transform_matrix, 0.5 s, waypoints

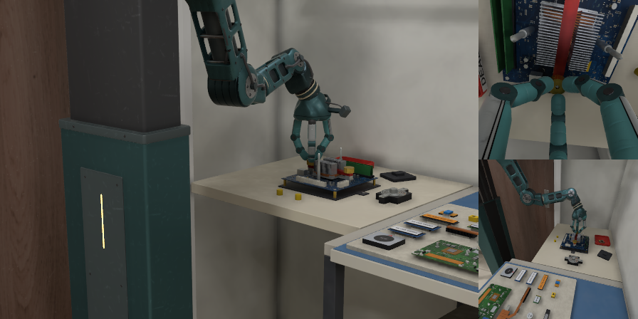R 529 51 71, 0 0 -100, -91 41 0, 14, tips 0 -15 152, 13 7 152, -14 8 152. Base. Camera -990 -1037 496, 73 64 -23, 66 -75 -1
matrix: -0.413 -0.911 0.005 0.529 -0.911 0.413 0.001 0.051 -0.003 -0.004 -1.000 0.071; gripper: 0.014; thumb: 0.000 -0.015 0.152; index: 0.013 0.007 0.152; middle: -0.014 0.008 0.152
base: 0.000 0.000 0.000

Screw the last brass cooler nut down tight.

matrix: -0.999 0.032 0.002 0.530 0.032 0.999 0.005 0.053 -0.002 0.005 -1.000 0.065; gripper: 0.004; thumb: 0.000 -0.016 0.153; index: 0.014 0.008 0.153; middle: -0.013 0.008 0.153
